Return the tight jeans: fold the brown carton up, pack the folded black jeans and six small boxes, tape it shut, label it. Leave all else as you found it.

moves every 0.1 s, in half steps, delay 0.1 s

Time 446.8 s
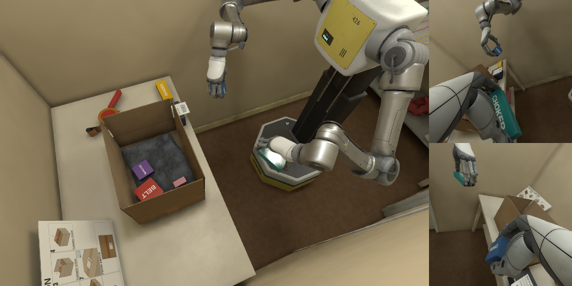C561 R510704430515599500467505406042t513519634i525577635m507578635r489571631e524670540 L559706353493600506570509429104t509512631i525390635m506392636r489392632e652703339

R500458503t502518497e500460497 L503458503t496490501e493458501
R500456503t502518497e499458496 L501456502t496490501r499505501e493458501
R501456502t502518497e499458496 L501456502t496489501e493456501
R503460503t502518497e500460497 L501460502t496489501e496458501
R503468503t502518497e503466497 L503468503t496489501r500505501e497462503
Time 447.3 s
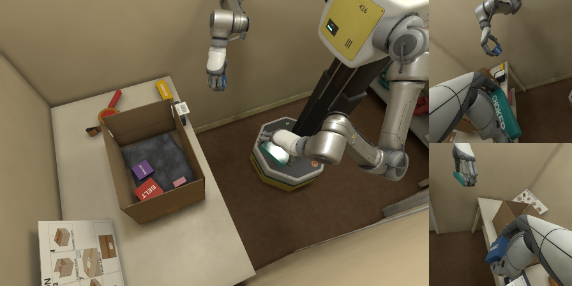C561 R509693430515599500467505406042t513519634i525577635m507578635r489571631e524659540 L559695353493600506570509429104t509512631i525390635m506392636r489392632e652692339

R503478503t502518497i499490498e502476496 L503476503t496489501e495472504
R503486503t502518497e500486497 L503484503t496490501e494484502
Rt502518497 Lt496490501m500510500
Rt502518497 L500496503t496489501
R501496502t502518497 Lt496489501
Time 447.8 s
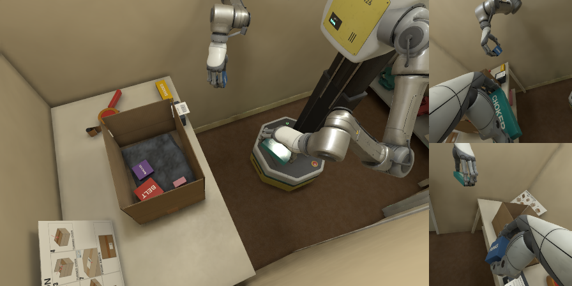C561 R510689430515599500467505406042t513519634i525577635m507578635r489571631e524653541 L559691353494600506570509429104t509512631i525390635m507392636r489392632e653686340

Rt502518497 Lt496489501
Rt502518497 Lt496489501
Rt502518497 Lt496489501
Rt502518497 Lt496489501 B505501500
Rt502518497 Lt496489501 B512502499
Rt502518497 Lt496490501 B519503498
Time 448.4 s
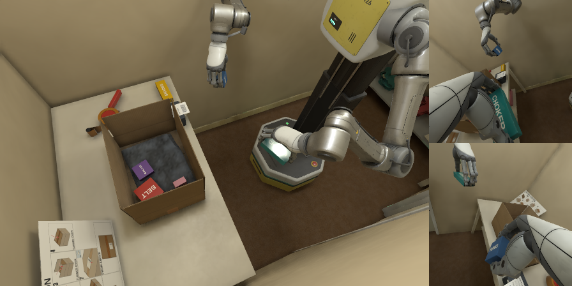C561 R509688430514599500467505406042t513519634i525577635m507578635r489571631e524653540 L558691353493600506570509429104t509512631i525390635m507392636r489392632e652686339

Rt502518497 Lt496490501 B525504498
Rt502518497 Lt496489501 B532505498
Rt502518496 Lt496489501 B538505497
Rt502518496 Lt496489501i501509502 B543506496
Rt502518497 Lt496489501 B546507496
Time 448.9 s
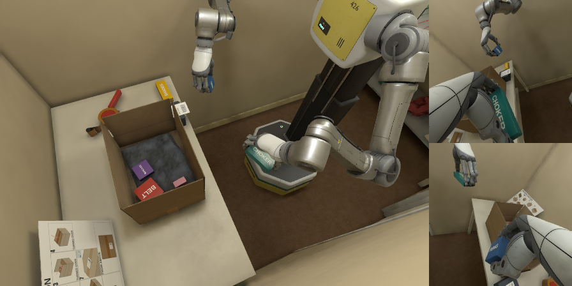C561 R494689423515599500466505406042t513519634i525577635m507578635r489571631e511653533 L542691345493600506570509429104t509512631i525390635m507392636r489392632e638686332

Rt502518497 Lt496489501 B549508496
Rt502518497 Lt496489501 B551508496
Rt502518497 Lt496489501 B553508496
Rt502518497 Lt496489501 B553507496
Rt502518497 Lt496489501r500505501 B551507496
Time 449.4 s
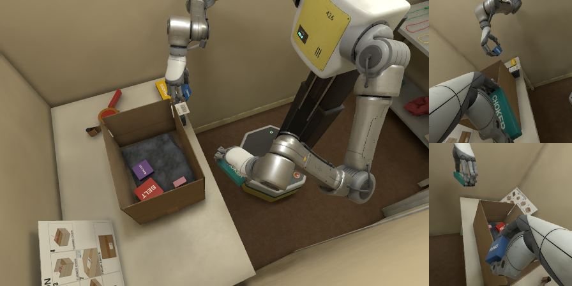C561 R470689411515599500465505407042t513519634i525577635m507578635r489571631e489653522 L517691333494600506569509428104t509512631i526390635m507392636r489392632e613686318

Rt502518497 Lt496489501 B549507496
Rt502518497 Lt496489501 B547507496
Rt502518497 Lt496489501 B543507496
Rt502518497 Lt496489501 B537506497
Rt502518497 Lt496489501 B531505498
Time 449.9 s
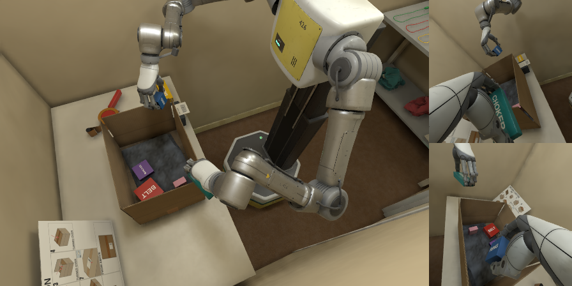C561 R447689401515599500463505407042t513519634i525577635m507578635r489571631e468653511 L493691322494600506567509427104t509512631i526390635m507392636r489392632e588686306

Rt502518497 Lt496489501 B525504498
Rt502518497 Lt496489501 B519503498
Rt502518497 Lt496489501i500509502 B512501499
Rt502518497 Lt496489501
Rt502518497 Lt496489501
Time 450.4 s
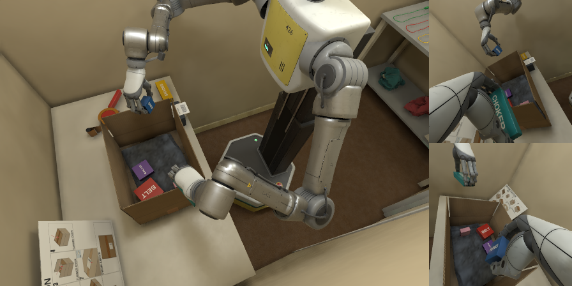C561 R437689396515599500463505407042t513519634i525577635m507578635r489571631e457653506 L483691317494600506567509426104t509512631i526390635m507392636r489392632e577686300

Rt502518497 Lt496489501
Rt502518497 Lt496489501
Rt502518497 Lt496489501
Rt502518497 Lt496489501
Rt502518497 Lt496489501
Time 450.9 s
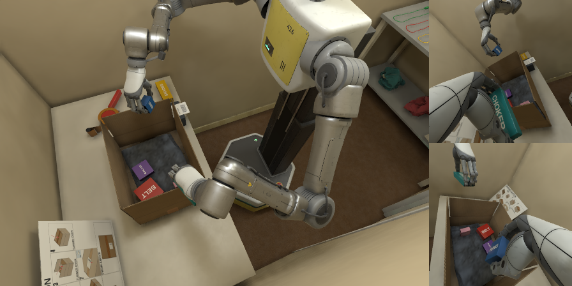C561 R438689397515599500463505407042t513519634i525577635m507578635r489571631e457653506 L483691317494600506567509426104t509512631i526390635m507392636r489392632e576686300

Rt502518497 Lt496489501
Rt502518497 Lt496489501
Rt502518497 Lt496489501
R495502497503500503500t502518497 Lt496489501
R463514476513500507500t502518497 Lt496489501r500504501
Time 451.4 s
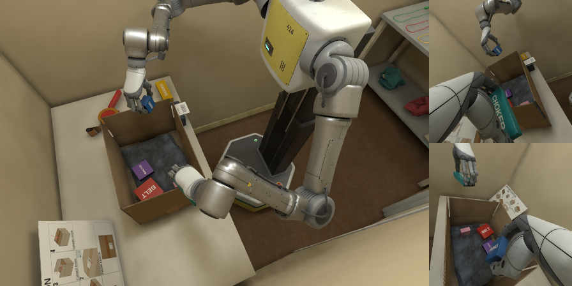C561 R438689397514599500463505407042t513519634i525577635m507578635r489571631e457653506 L483691317494600506567509426104t509512631i526390635m507392636r489392632e576686300

R433528456524498514500t502518497m500491497 Lt496489501
R423540447528498519500t502518497 Lt496489501
R427550451525498518500t502518497 Lt496489501
R445562464520498515500t502518497 Lt496489501
R465576479513498513500t502518497 Lt496489501
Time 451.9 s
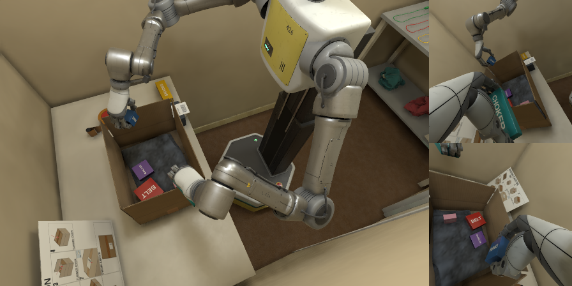C561 R420699386503598521463520410042t513519634i525577635m507578635r489571631e453650486 L483691317494600506567509426104t509512631i526390635m507392636r489392632e576686300

R482586494t502518497 Lt496489501
R493592501t502518497 Lt496489501
R497594503498498504500t502518497 Lt496489501
R498596501t502518497 Lt496489501
R500596500498498501500t502518497e522542480 Lt496489501
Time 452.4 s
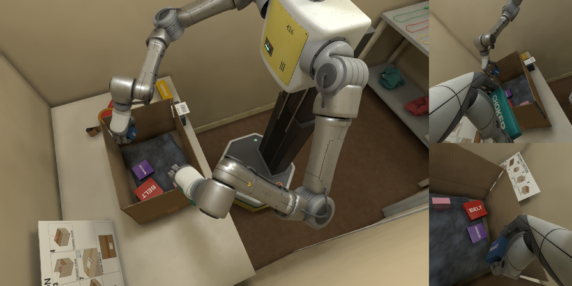C561 R415723384499597525463523410042t513519634i525577635m507578635r489571631e457659477 L483691318494600506567509426104t509512631i526390635m507392636r489392632e576686300

R501594502498498501500t502518497e522538477 Lt496489501
R501594502t502518497e524540473 Lt497489501
R500590503t502518497 Lt497489501i499509502
R501570504498498501500t502518497 Lt497489501
R503546503t502518497 Lt497490501
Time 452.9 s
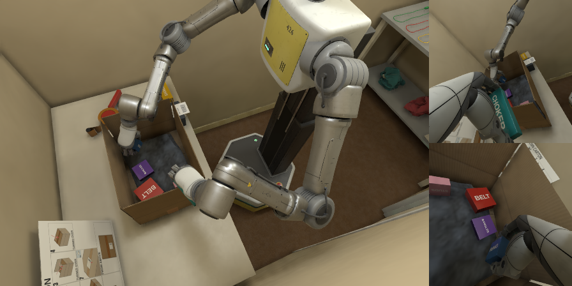C561 R415748384499597525464523409042t513519634i525577635m507578635r489571631e463670471 L483691317494600506567509426104t509512631i525390635m507392636r489392632e576686300

R503534503t502518497 Lt496490501
R504530502t502518497 Lt496490501
R503528503t502518497 Lt496490501
R503528503t502518497 Lt496490501
R501528502498500501500t502518497 Lt496489501
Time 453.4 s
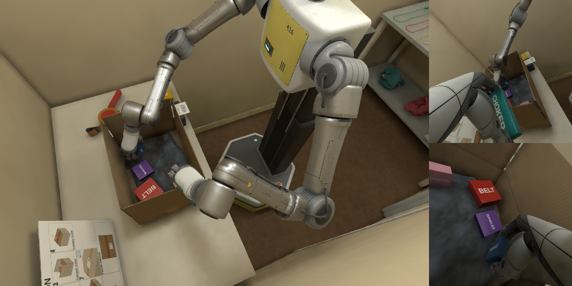C561 R415757384498597524465522409042t513519634i525577635m507578635r489571631e466674467 L483691317494600506567509426104t509512631i525390635m507392636r489392632e576686300

R503526503t502518497 Lt496489501
R503514503 Lt496489501
Lt496489501
Lt496489501
Lt496489501
Lt496489501
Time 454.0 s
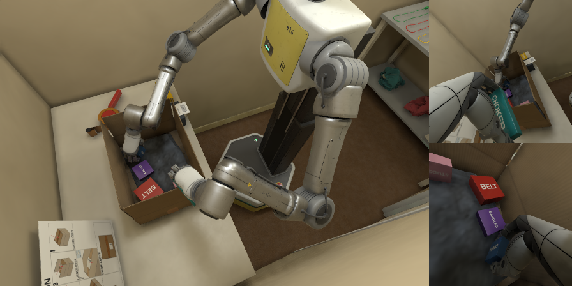C561 R415762384498597524464522409042t513519634i525577635m507578635r489571631e468677465 L483691317494600506567509426104t509512631i525390635m507392636r489392632e576686300

Lt496489501
R503496503 Lt496489501
R504496505 Lt496489501
Lt496489501
Lt496489501
Lt496489501
Rt502517497i499491498 Lt496489501
Rt501508499i499496499m500496499 Lt496489501
Rt500499500i500501500m500500501 Lt496489501
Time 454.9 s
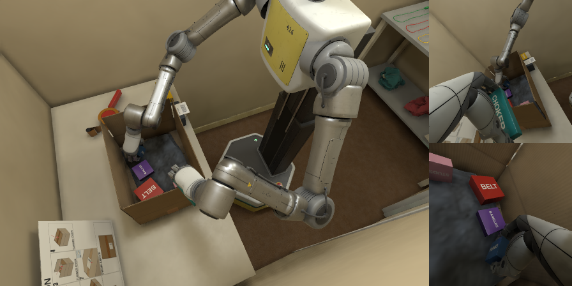C561 R415762384498597524464522409042t513519634i525577635m507578635r489571631e468677465 L483691317494600506567509426104t509512631i525390635m507392636r489392632e576686300

Rm500501500r500501500 Lt496489501
Ri500501500 Lt496489501
Rt500500499i500501500m500501499r500502500 Lt496489501i500509502
Rt500499500i500502500m500502500r500502500 Lt496489501
Rt499495500i500505500m500506500r500506500 Lt496489501
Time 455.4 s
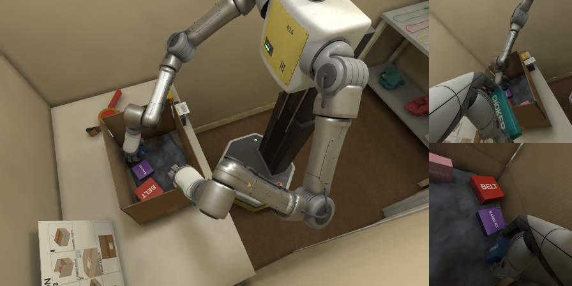C561 R415762384498597524464522409046t513517634i525579636m507580635r489572631e468677465 L483691317494600506567509426104t509512631i525390635m507392636r489392632e576686300

Rt499493500i500510500m500509500r500512500 Lt496489501
Rt499494500i500510500m500509500r500514500 Lt496489501
Rt500497500r500513500 Lt496489501
Rt500501500 Lt496489501
Lt496489501
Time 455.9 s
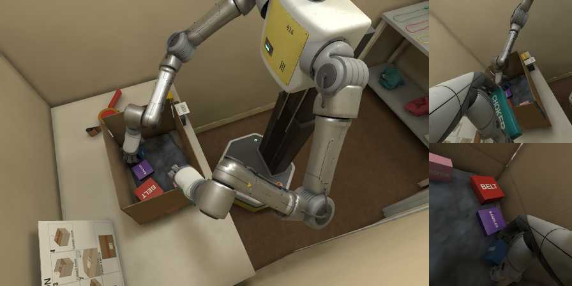C561 R415762384498597524464522409064t512510634i525590636m507590635r489587631e468677465 L483691317494600506567509426104t509512631i525390635m507392636r489392632e576686300

Lt496489501
Lt496489501
Lt496489501
Rm499500500 Lt496489501
Lt496489501
R503480503 Lt496489501
R503452503 Lt496489501
R500430503496498501500 Lt496489501
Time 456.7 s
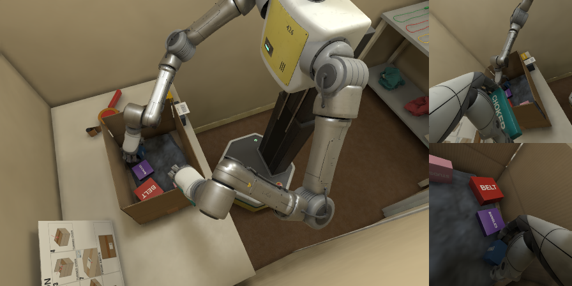C561 R415759384498597524464522409063t512511634i525591636m506590635r488591631e468676466 L483691317494600506567509426104t509512631i525390635m507392636r489392632e576686300

R498422507491498502500 Lt496489501
R499420511481494502500e479476556 Lt496489501
R496416514473490504500e481478572 Lt496489501
R493416516465490505500e488484577 Lt496489501
R493416516464490506500 Lt496489501
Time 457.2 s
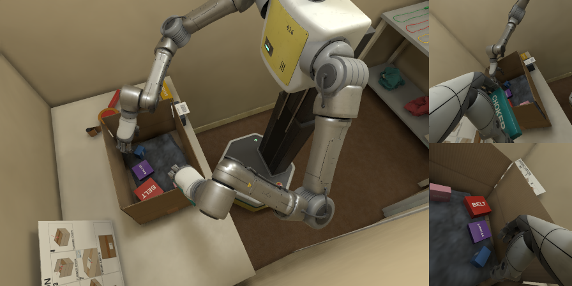C561 R413738385493599508469505405063t512511634i525591636m506590635r489591631e462671481 L483691317494600507567509426104t509512631i525390635m507392636r489392632e576686300

R491418518464488506500 Lt496489501
R493420516463488505500 Lt496489501
R493418516463488505500 Lt496489501
R493418516464488506500 Lt496489501
R490420519462492507500 L487500529499508498500t496489501
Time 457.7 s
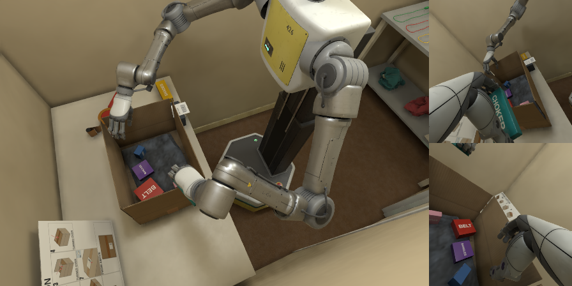C561 R411716387488596474480472406063t512511634i525591636m506590635r489591631e462667500 L483691317494600507567509426104t509512631i525390635m507392636r489392632e576686300

R487422526462498507500 L465504567497518497500t496489501
R485436538467508507500 L448506594497526497500t496489501
R485452551472520507500 L444506602497528497500t496489501e409500530
R489470556479528506500 L444506602499528496500t496489501e407498537
R490484554487534506500 L447504603499526496500t496489501e406494540
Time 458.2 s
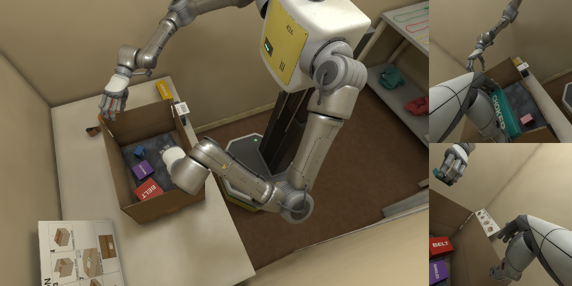C561 R406699395478584450477446419063t512511634i525591636m506590635r489591631e467669515 L472693337498600506552506415104t509512631i525390635m507392636r489392632e561686303

R489492553491538505500 L449504598497526497500t496489501e409492543
R489498553493540503500 L447506597497528497500t496489501
R489500553494540505500 L447506597497528497500t496489501
R489502553494540505500 L447508600499528496500t496489501
R489502553495540504500 L446508598500526497500t496489501
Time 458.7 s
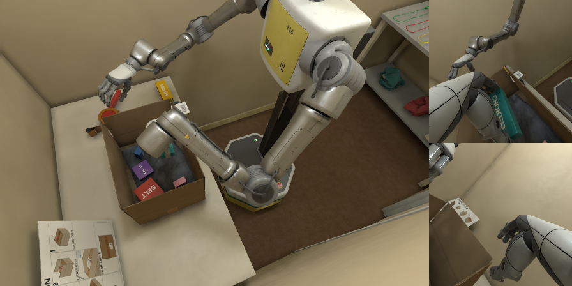C561 R402697410458579455454439435063t512511634i525591636m506590635r489591631e487693514 L457696363505600503528501404104t509512631i525390635m507392636r489392632e537683315

R489502553495540504500 L446508598499526498500t496489501
R489502553495540504500 L452522590499524498500t496489501
R492504553497540503500 L461546578499522498500t496489501i501509502
R494510556497540500500 L473570553500514500500t496489501
R498516564499540498500 L486586527501506502500t496489501
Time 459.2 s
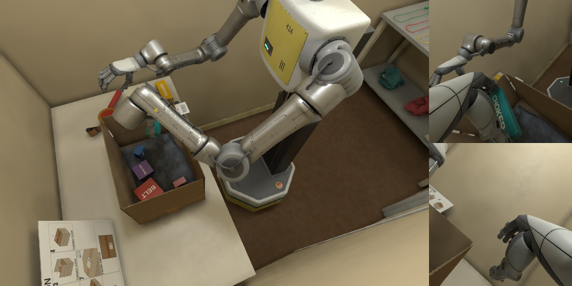C561 R398697425443576469437435458063t512511634i525591636m506590635r489591631e505708502 L444704387509600500506499400104t509512631i525391635m507392636r489392632e517677332

R504526569501536494500 L498596510t496489501
R513536570504528489500 L503600503t496489501
R521546568507520484500 L501602502t496489501
R529552564509510480500 L501600502t496489501
R532558559510502477500 L501600502t496489501
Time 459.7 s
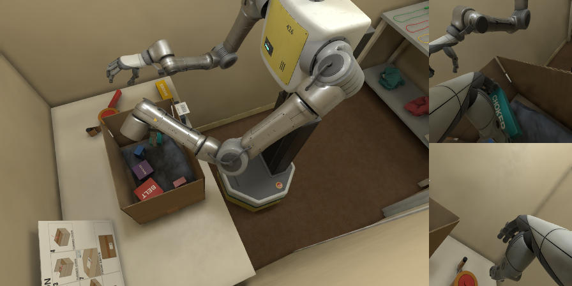C561 R401706444445582485422443474063t512511634i525591636m506590635r489591631e517714496 L442730390509600500504500400104t509512631i526391635m507392636r489392632e518683340

R536558553508496475500 L503602503501500502500t496489501
R537558552508496475500 L503590500t496489501
R537558552508496475500 L504572499t496489501
R537556552508494475500 L503552497t497489501
R537556552508494475500 L503540497t497489501
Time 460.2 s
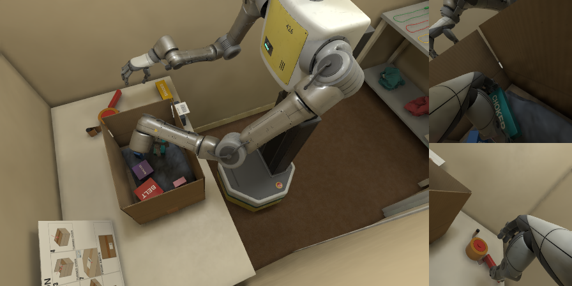C561 R410723459465593490413463468063t512511634i525591636m506590635r489591631e523713511 L442753391509600501504501400104t509512631i526391635m507392636r489392632e519687348

R537558552508496475500 L503532497t497490501i500509502
R536558551510496474500 L504530499t497490501
R536558551509494472500 L503528497t497490501
R536558551507494474500 L503528497t497490501
R536558551508496475500 L503520500t497490501
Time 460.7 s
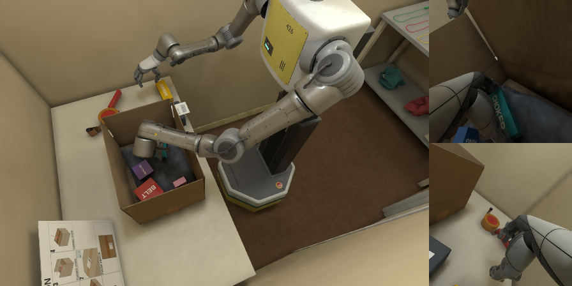C561 R421740473488599496409487462063t512511634i525591636m506590635r489591631e526709524 L442763391509600501504501400104t509512631i526391635m507392636r489392632e517687352

R536558551508496475500 L503508500t497490501
R536556551508494475500 Lt497490501
R536558551508494475500 Lt497490501
R527542537506496482500 Lt497490501
R514518517504500492500 Lt497490501r500504501
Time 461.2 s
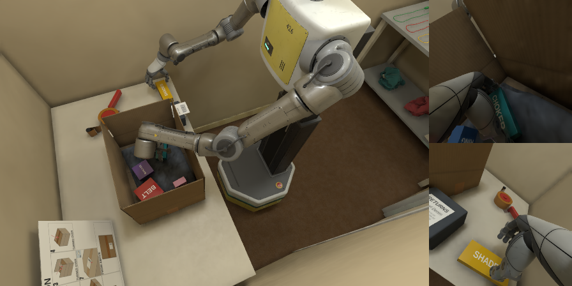C561 R430756487510599504410511457063t512511634i525591636m506590635r489591631e527704534 L442765391509600501504501400104t509512631i526391635m507392636r489392632e516687354

Lt497490501
Lt497490501
Lt497490501
Lt497490501i499509502
Lt497490501
R502496496 L506496498t497490501
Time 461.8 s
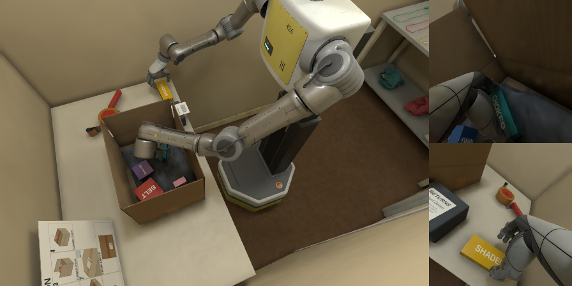C561 R431757488512599505410513458063t512511634i525591636m506590635r489591631e527703535 L442765391509600501504501400104t509512631i525391635m507392636r490392632e516687354

Lt497490501r500503500
L503496497t497490501
R503498497 Lt497490501
L503496500t497490501r500505501
Rt500498500i500501500m500502500r500502500 Lt498493501i500506502m499507501r500503501
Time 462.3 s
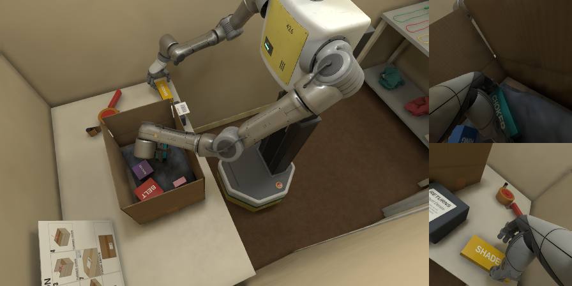C561 R431757487512599505410513458063t512511634i525591636m506590635r489591631e527703535 L442765391509600501504501400104t509512631i525391635m507392635r489391632e517687354

Rt499495500i500505500m500505500r500505500 Lt499498500i500502500m500502500r500501500
Rt499493500i500507500m500507500r500507500 Lt500501500i500501500m500499500r500499500
Li500501500
Lt500500499i500499500m500499500r500499500
Lt500500499i500499500r500499500
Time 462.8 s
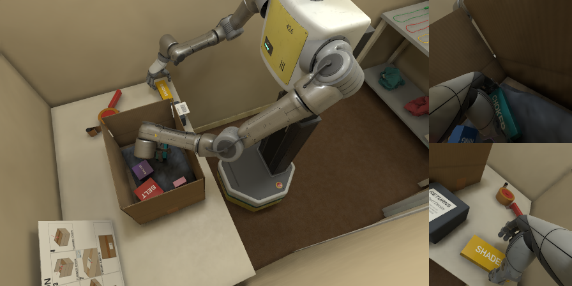C561 R431757487512599505410513458076t511505634i525598636m506597635r488598631e527703535 L442765391509600501504501400104t508515631i525389635m507390635r489390632e517687354

Lt500502498i500497500m500497500r500496499
Lt499507496i500491495m500491496r500490496
Lt499508497i500491495m500489495r500490495
Lt499505498i500491495r499493496
Lt500501500i500493496r499497498
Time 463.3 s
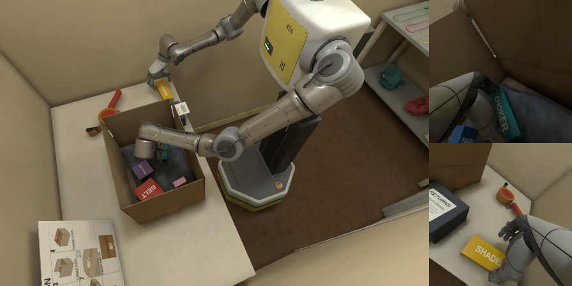C561 R431757487512599505410513458077t511504634i525598636m506598635r488598631e527703535 L442765391509600501504501400104t507522627i525383633m507380631r489380628e517687354

Lt500498501i500494496m499499499
Lt500497501i500495497
Li500495497
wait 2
R502502499 L504494499
R503518497499500498500 L504470499
R505534496497500497500 L503444497
R505536496 L503430497
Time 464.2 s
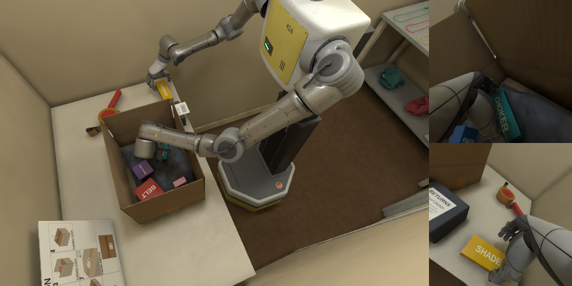C561 R431759487513599504410513458077t511504634i525598636m506598635r488598631e527704534 L442762391509600501504500400104t508519628i524380632m506378630r488378626e518687352

R503534497 L505424496
R504534499 L503410495
R503534500 L502398490
R503532500498500501500 L503392487
R503528500 L501390489
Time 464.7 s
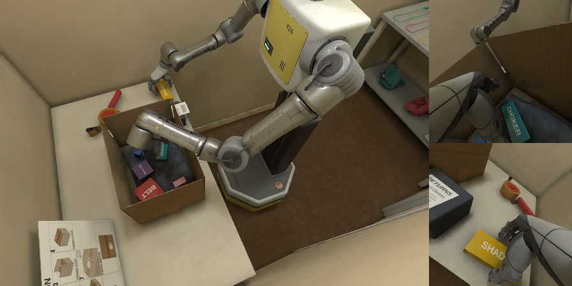C561 R432769487514599503411514458077t511504634i525598636m506598635r488598631e527705531 L442740389508600501504500400104t508519628i524380632m506378630r488378626e520686343

R503518500 L500390487
L501390486
L505392481502498499500
L509396470503496500500
L518414446506492501500
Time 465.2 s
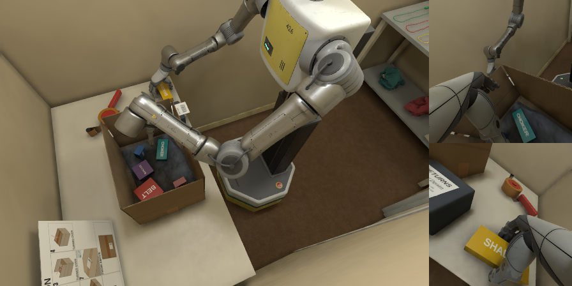C561 R432774487513599503411513457077t511504634i525598636m506598635r488598631e527706530 L442712386508600501505501400104t508519628i524380632m506378630r488378626e517679335

L525432423507486502500
L532456407509482505500
L536474399511480504500e558516445
L538484394511480504500
R502498499 L538488394509480505500
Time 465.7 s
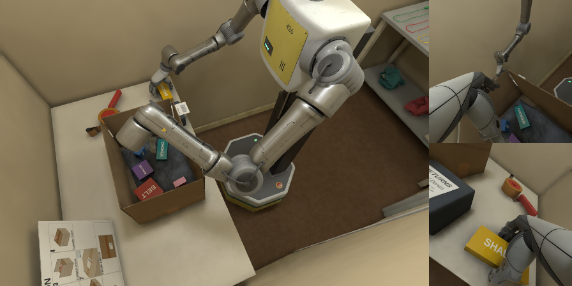C561 R432773487513599503410513457077t511504634i525598636m506598635r488598631e527706530 L448696366503600508518508402104t508519628i524380632m506378630r488378626e527679320

L536488396511480507500
L536488396511478507500
L539488396509478505500
L538488397509480505500
L536488399509480505500
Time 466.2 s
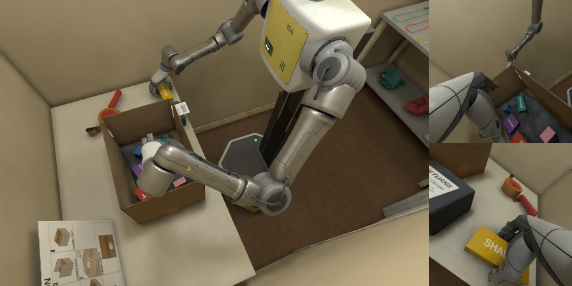C561 R432773487513599503410513457077t511504634i525598636m506598635r488598631e527706530 L457693339494598517536518408104t508519628i524380632m506378630r488378626e546681307

L538488397509480505500e552500476
L538488397511480507500
L537488400511480507500
L537488400509478505500
L535490407507480505500
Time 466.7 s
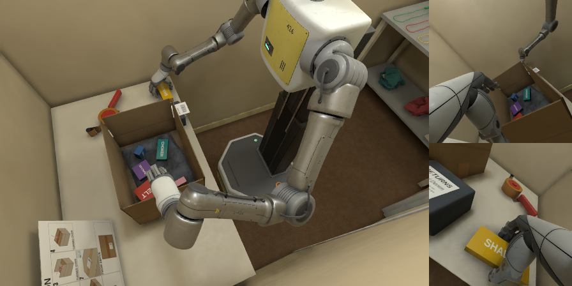C561 R432773487513599503410513457077t511504634i525598636m506598635r488598631e527706530 L466690311484595525550530419104t508519628i524380632m506378630r488378626e561681300

L523492443505488503500
L508496481
hold
hold
L503498503
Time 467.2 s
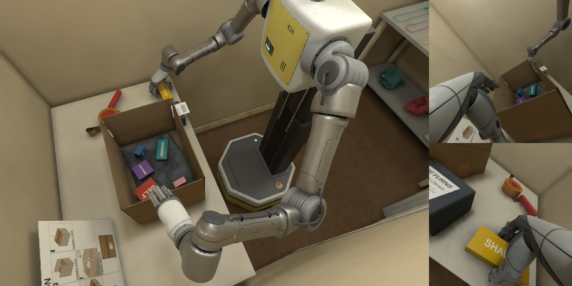C561 R432773487513599503410513457077t511504634i525598636m506598635r488598631e527706530 L470689298479594528557535426104t508519628i524380632m506378630r488378626e567680297

hold
L504498502
R503498503
hold
hold
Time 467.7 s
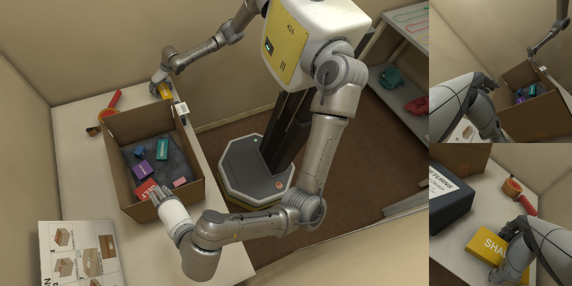C561 R432773487513599503410513457077t511504634i525598636m506598635r488598631e527706530 L471689298479594528557535426104t508519628i524380632m506378630r488378626e567680297

L503498503
hold
Rt501505500i500497500m500497500r500497500
Rt501507500i500495500m500495500r500495500
hold
Rt501506500i500495500m500495500r500495500
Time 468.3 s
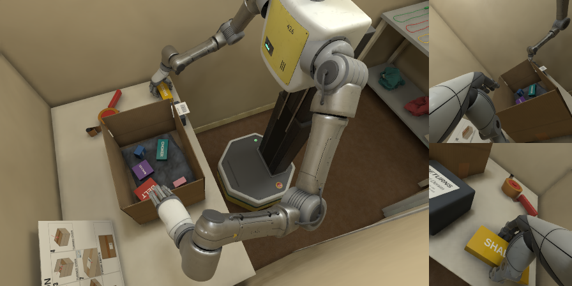C561 R432773487513599503410513457068t512509634i525594636m506594635r489595631e527706530 L471689298479594528557535425104t508519628i524380632m506378630r488378626e567680297

Rt501505500i500495500m500495500r500495500
Rt501505500i500495500m500495500r500495500
Ri500495500m500495500r500495500
Rt501504501i500495500m500495500r500495500
Ri500495500m500495500r500495500
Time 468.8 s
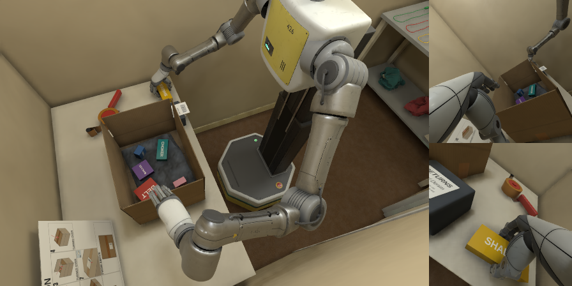C561 R432773487513599503410513457055t513515634i525587636m506587635r489587631e527706530 L471689298479594528557535425104t508519628i524380632m506378630r488378626e567680297

Rt500501500i500499500m501500500r500495500
Rt500508499i499497499m500499499
Rt501515498i499494499m500497499r500499500
Rt501519497i499492499m500495499r500498499
Rt501517497
Rt501518497i499490499m500494499
Rt501517497
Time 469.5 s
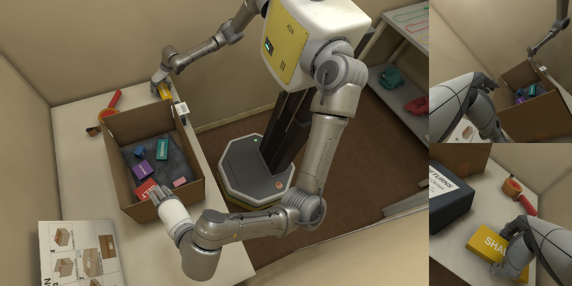C561 R432773487513599503410513457051t513518634i525585635m506585635r488585631e527706530 L471689298479594528557535425104t508519628i524380632m506378630r488378626e567680297

Rt501517497
Rt501517497i500490499
Rt501517497m500494499
R501484502t500517497
R501456502t500517497
R500434497t500517497
R498428494500498500500t500518497
R491422479498494504500t500518497
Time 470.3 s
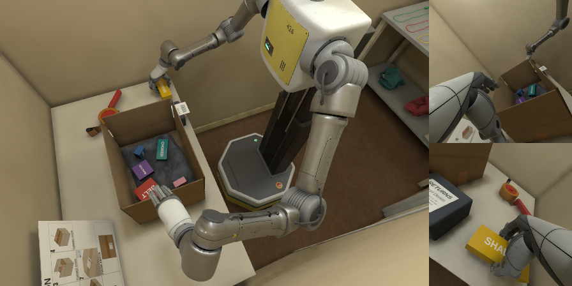C561 R432764487513599503410513457051t513517634i525585635m507585635r489585631e527705533 L471689298479594528557535425104t508519628i524380632m506378630r488378626e567680297

R481416461498492510500t500518497
R476410448497490513500t500518497
R473410442496488514500t500518497
R472410440496488514500t500518497
R472410440496488514500t500518497
